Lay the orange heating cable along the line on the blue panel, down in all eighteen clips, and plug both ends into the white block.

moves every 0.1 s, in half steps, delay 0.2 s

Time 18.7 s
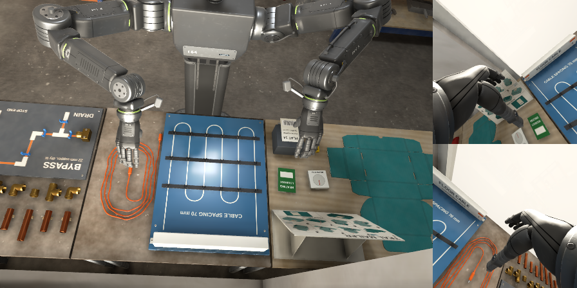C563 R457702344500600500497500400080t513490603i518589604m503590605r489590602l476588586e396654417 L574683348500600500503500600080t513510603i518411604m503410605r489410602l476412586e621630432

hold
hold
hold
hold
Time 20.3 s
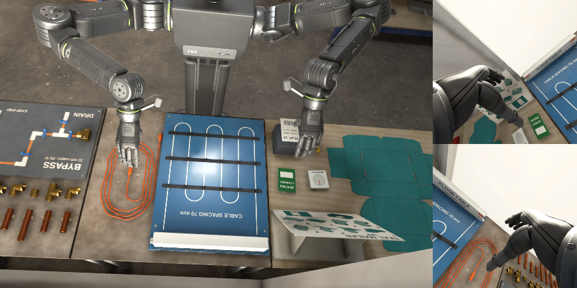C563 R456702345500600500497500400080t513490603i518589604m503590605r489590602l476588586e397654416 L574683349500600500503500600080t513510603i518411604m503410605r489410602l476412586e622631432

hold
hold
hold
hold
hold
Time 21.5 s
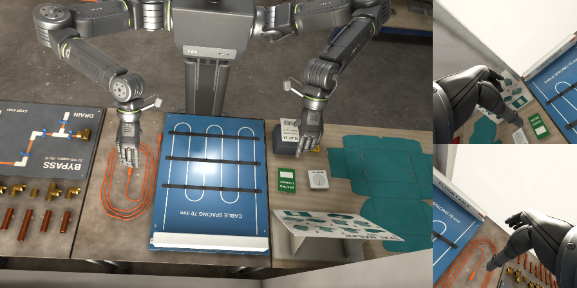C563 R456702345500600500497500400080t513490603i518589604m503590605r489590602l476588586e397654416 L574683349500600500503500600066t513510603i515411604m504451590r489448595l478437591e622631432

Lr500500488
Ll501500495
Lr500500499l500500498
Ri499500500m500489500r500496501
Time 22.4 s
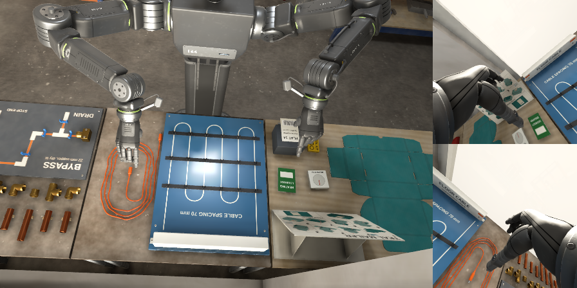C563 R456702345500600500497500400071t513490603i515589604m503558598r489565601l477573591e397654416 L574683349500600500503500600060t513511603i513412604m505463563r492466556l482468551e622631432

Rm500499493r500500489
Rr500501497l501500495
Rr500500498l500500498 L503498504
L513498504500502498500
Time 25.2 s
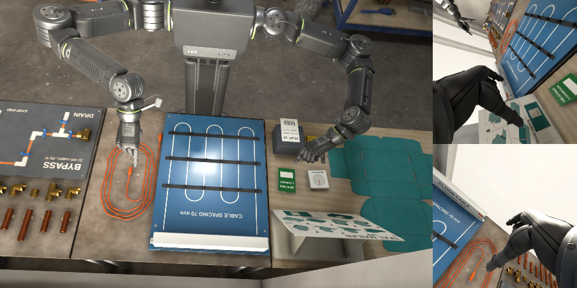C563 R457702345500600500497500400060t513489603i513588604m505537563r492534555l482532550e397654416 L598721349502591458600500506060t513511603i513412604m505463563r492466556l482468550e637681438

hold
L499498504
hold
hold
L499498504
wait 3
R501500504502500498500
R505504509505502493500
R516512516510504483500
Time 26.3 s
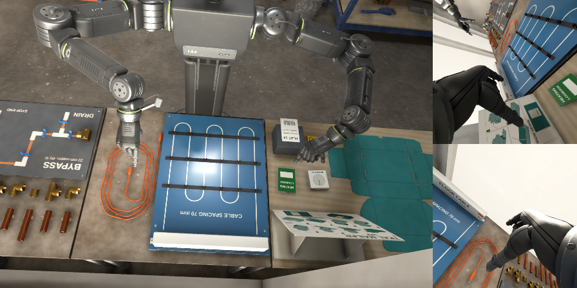C563 R457702345500600500497500400060t513489603i513588604m505537563r492534555l482532550e397654416 L598721349502591458600500506060t513511603i513412604m505463563r492466556l482468550e637680438

R528520527516506472500
R539524537525508458500
R551524548533512447500
R562518554542516436500
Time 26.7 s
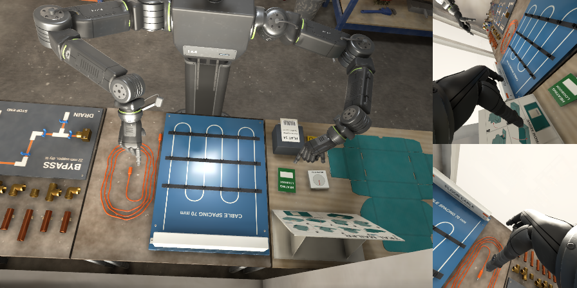C563 R460704347509599505495506400060t513489603i513588604m505537563r492534555l482532550e397655416 L598721349502591458600500506060t513511603i513412604m505463563r492466556l482468550e637680438

R570510559549522425500
R575494561557530416500
R576476556565536409500e482536517
R569456547574544401500
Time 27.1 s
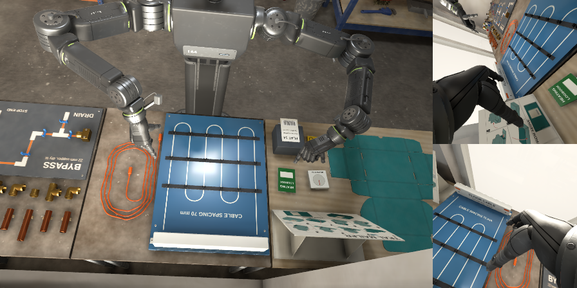C563 R471707356544586525493531405060t513489603i513588604m505537563r492534555l482532550e395661417 L598721349502591458600500506060t513511603i513412604m505463563r492466556l482468550e637680438

R557436533581552396500
R538420513591558393500
R515412488599564392500
R487414463605568393500
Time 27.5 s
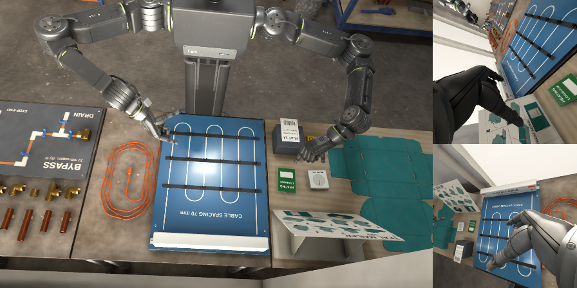C563 R485700365588534534501569428060t513489603i513588604m505537563r492534555l482532550e392667420 L598721349502591458600500506060t513511603i513412604m505463563r492466556l482468550e637680438

R456426441613572394500e481540539
R425448425619574395500e481536543
R400476416623574397500e482528545
R382510417626574401500
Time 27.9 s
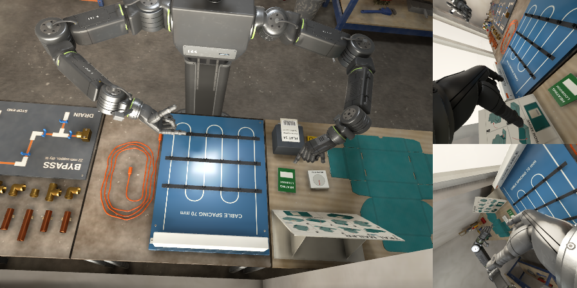C563 R486683359593463493534590474060t513489603i513588604m505537563r492534555l482532550e388675426 L598721349502591458600500506060t513511603i513412604m505463563r492466556l482468550e637680438

R371544424629572404500
R365574441629570406500
R366600463627568410500
R371620489626566417500
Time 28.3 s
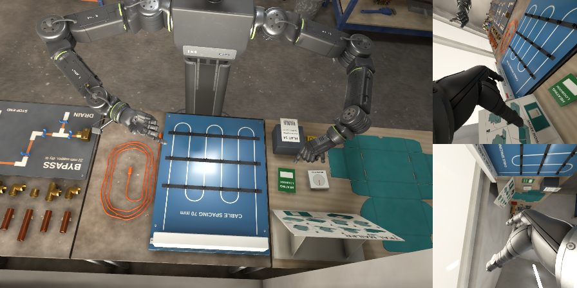C563 R465682342544453424579560509060t513489603i513588604m505537563r492534555l482532550e385680435 L597721349502591458600500506060t513511603i513412604m505463563r492466556l482468550e637680438

R381634514623566425500e488494548
R392636541620564434500e490492546
R406632567615558442500e492490545
R423620587611552451500e492486543
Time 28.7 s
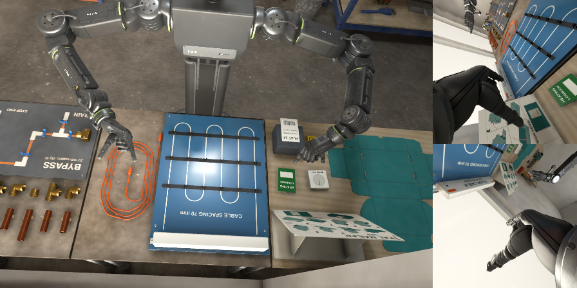C563 R441703337496514401600507497060t513489603i513588604m505537563r492534555l482532550e383681444 L597721349502591458600500506060t513511603i513412604m505463563r492466556l482468550e637680438

R439602601603546458500
R453580605594540463500
R467558603583532469500
R480540593571524474500
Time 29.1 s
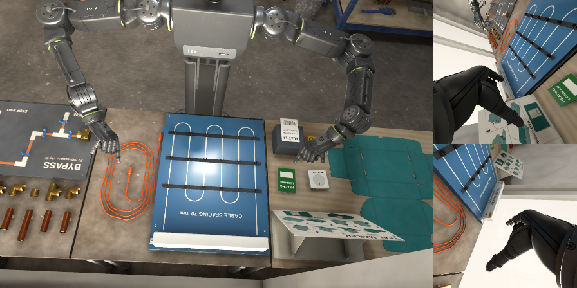C563 R426727351482576437592490462060t513489603i513588604m505537563r492534555l482532550e381678451 L597721349502591458600500506060t513511603i513412604m505463563r492466556l482468550e637680438

R488524580558518478500
R494514561544514484500
R496506543529510488500
R499502524515504494500
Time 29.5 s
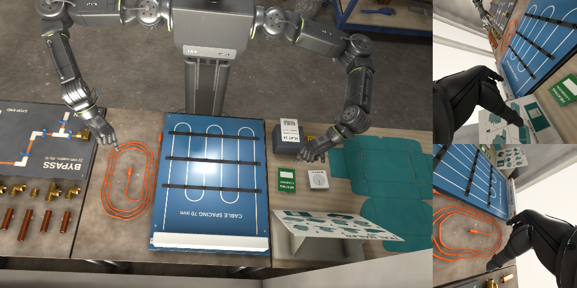C563 R422737369490597479583496444060t513489603i513588604m505537563r492534555l482532550e380675456 L597721349502591458600500506060t513511603i513412604m505463563r492466556l482468550e637680438

hold
R501500504502500500500
hold
hold
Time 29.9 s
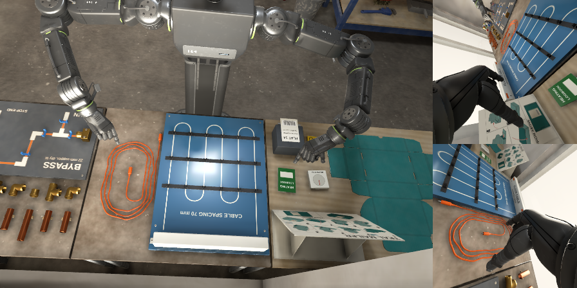C563 R421738375495600493580500440060t513489603i513588604m505537563r492534555l482532550e380674458 L597721349502591458600500506060t513511603i513412604m505463563r492466556l482468550e637680438

hold
hold
hold
R501498504
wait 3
R498522502t500503501i500497501 L500522502t500497501i500503501
R498546502t500508501i500492499 L500544502500500498500t500492501i500508499
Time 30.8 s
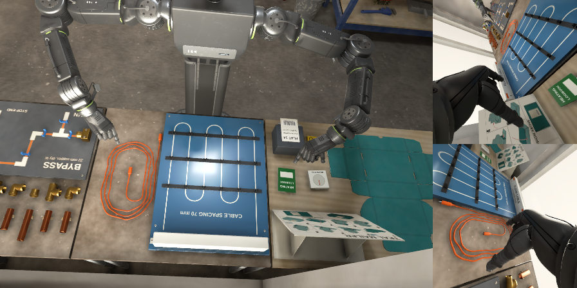C563 R421738375495600493580500440060t513489603i513588604m505537563r492534555l482532550e380674458 L597721349502591458600500506060t513511603i513412604m505463563r492466556l482468550e637680438

R500568502t500510498i500488493 L498568502t500490498i500512493
R500576500t500511493i500488489 L498576502t500489493i500512489
R500570502t500512487i500490487 L500572502t500488487i500510487
R498556502t500510488i500490492 L502556502t500490488i500510492
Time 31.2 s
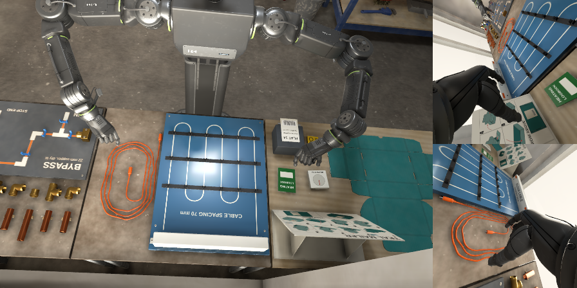C563 R421746375495600493580500440045t513498604i513576602m505537563r492534555l482532550e381676456 L597729349503591458600500506045t513502604i513424602m505463563r492466556l482468550e637682438

R499532504t500512492i501490496 L500532502t500488492i501510496
Rt500511497i501490500 Lt500489497i501510500
Rt501510499i501488500 Lt501490499i501505500
Rt501510499i501488500 Lt501497500i501505500
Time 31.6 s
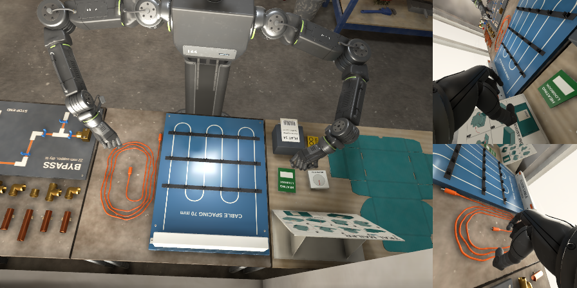C563 R421755375495600493580500440025t513512591i513564591m505537563r492534555l482532550e381679454 L597738349503591458600499506025t513488591i513436591m505463563r492466556l482468550e636685437

R500498500t501507500i501495500
Rt501505500i501495500 Lt500501500i500502500
Rt501506500 Lt500499500
Rt500502500i500498499 Lt500497500
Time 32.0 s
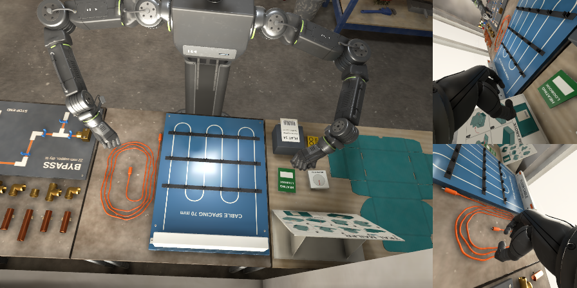C563 R421755375495600493580500440009t514523591i515553592m505536562r492534555l482532550e381679453 L597738349503591458600499506017t514482591i515442591m505463563r492466556l482468550e636685437

Rt500504497i501491495m500500499r500500499l501500499 Lt500499499i500502499
Rt500498500i500499500m501500500r500501500l501500500 Lt500493498i501508497m500500498r500500498l501499498
Rt500502500r500500501 Lt500499500i500501500m500501500r500500499l501500500
Rt501506498i501496499m500500499r500501500l500501500 Li499498501
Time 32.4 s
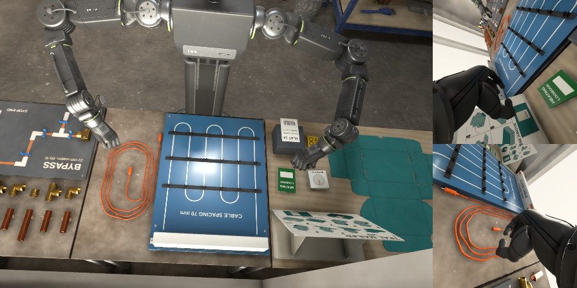C563 R421755375495600493580500440002t515527589i516547590m505536562r492534555l482532550e381680453 L597738349503591458600499506014t514481590i514443591m505463563r492466556l482468550e636685437

Rt500501501i500501501m499500500r500500501 Lt500501501i499496502m500500501r500500501l500500501
Rt500504498i500497498r500500499
Rt500499502i499504502m500500501r500499500 Li500499500
Rl500499500e500512502 Le498502498
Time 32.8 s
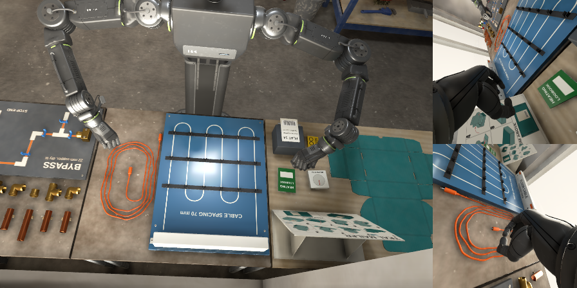C563 R421755375495600493580500440000t515530589i516546591m505536562r492534556l482533550e381680453 L597738349503591458600499506012t514479591i514443592m505464562r492466555l482467550e636685437

hold
R501500504502500500500e503512504
Re503512504
Rr500501500e503524508
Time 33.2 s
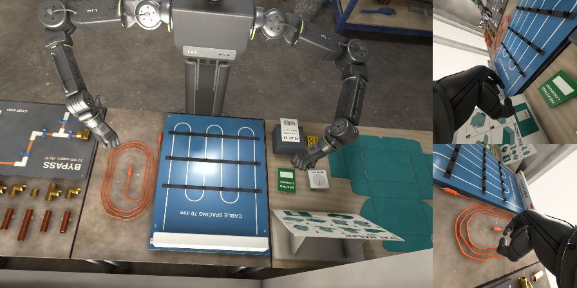C563 R421755375495600493580500440001t515530591i515549592m505536562r492533555l482533550e381681454 L597738349503591458600499506013t514478591i514443592m505463562r492466556l482467550e636685437

Re504530512
Re504534516
Rt500501500i500499500e506540515
R498502500500508500500t500505500i501495500e506536515
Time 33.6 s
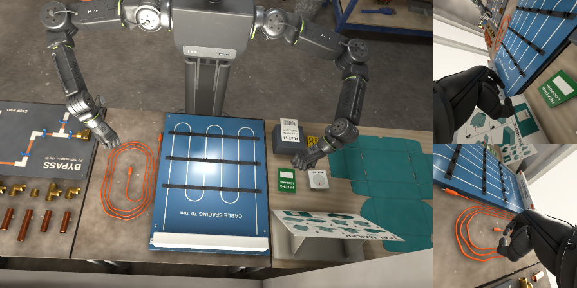C563 R421755375495600494580500440001t515530591i515549592m505536562r492534555l482532550e381684455 L597738349503591458600499506013t514478591i514443592m505463562r492466556l482467550e636684437

R498504500502520498500e504522512
R498508498505534495500t500505500i501495500
R498512498507546493500t500504499i500496499
R496512497507556491500t500502498i500497498
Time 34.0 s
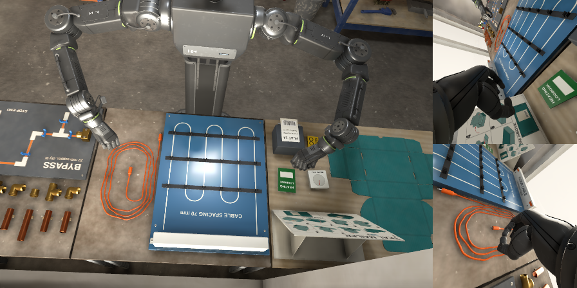C563 R421756375495600495576500435000t515534591i516545592m505536562r492534555l482532550e382689458 L597738349503591458600499506013t514478591i514443592m505463562r492466556l482467550e636684437

R496514499507560491500t501505496i501494496m500500498r500500498l500501498
R496516499507560489500t500502498i500497498m500500497l501500498
R498516498505560489500t500502499i500497499r500500497l501500498
R496516499504560487500m500500497l500500498
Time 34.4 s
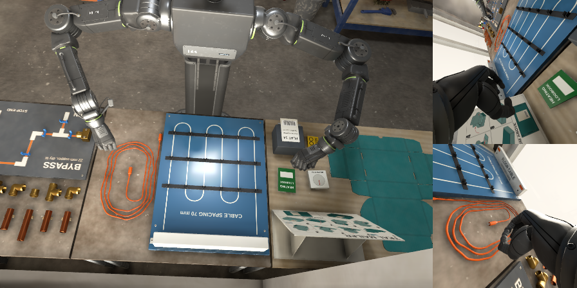C563 R420758374500600501550501414000t515535590i516544591m505536561r492534554l482533549e382689458 L597738349503591458600499506013t514478591i514443592m505463562r492466556l482467550e636684437

R496516499502562488500r500500498
R496514499500562488500m500500498r500501498l500501499
R496510499500562488500
R496506501500560486500
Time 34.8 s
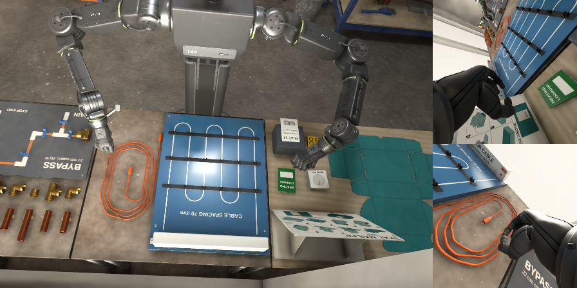C563 R420761374508600502516501401000t515534590i516543592m505537558r492534552l482533547e383693461 L597738349503591458600499506013t514478591i514443592m505463562r492466556l482467550e636684437

R496504501498560486500t500502499
R498502500496560488500
R498500500494562489500i500498499
R498498498494562489500
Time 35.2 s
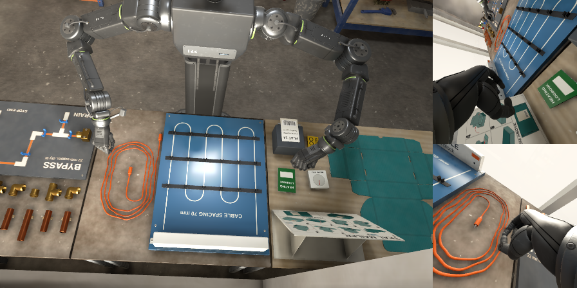C563 R420763373516599497480501402000t515534590i516543592m505537557r492535551l482534546e387705465 L597738349503591458600499506013t514478591i514443592m505463562r492466556l482467550e636684437

R498500498494560489500
R498500498492560489500
R500500500491560491500
R500504500491560491500
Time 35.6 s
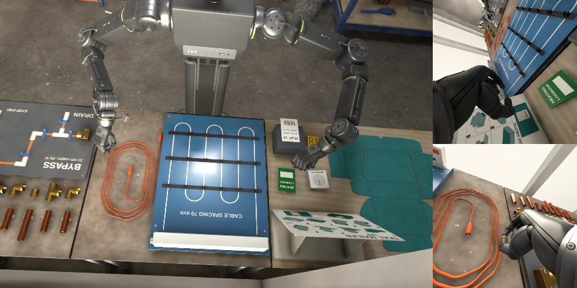C563 R419762372520597487445501416000t514534590i516543592m505537557r492535551l482534546e395718469 L597738349503591458600499506013t514478591i514443592m505463562r492466556l482467550e636684437

R500510500491560493500
R500518500491558493500
R500522498489554495500e588568494
R498528498489552495500e653594496
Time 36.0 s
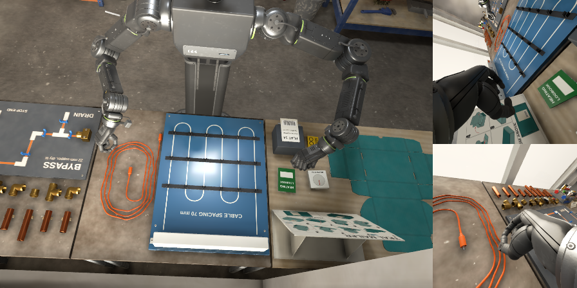C563 R419764372519595475419500442000t514534590i516543592m505537557r492535551l482534546e405729469 L597738349503591458600499506013t514478591i514443592m505463562r492466556l482467550e636684437

R498536498489554495500t501501499i501499499e688594491
R500544502492554497500e676572485
R501550504491548505500t500501499
R500552502490536515500
